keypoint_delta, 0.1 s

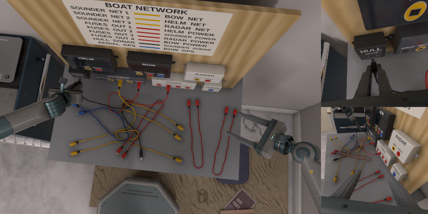R 292 1007 148, -68 59 44, 55 0 84, 78. L -378 1180 356, 6 82 56, 99 0 -12, 15. Base. Camera 1271, 0 98 21, 100 0 0

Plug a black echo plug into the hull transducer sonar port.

R500500500 L500500502485501502514501499 B500500500
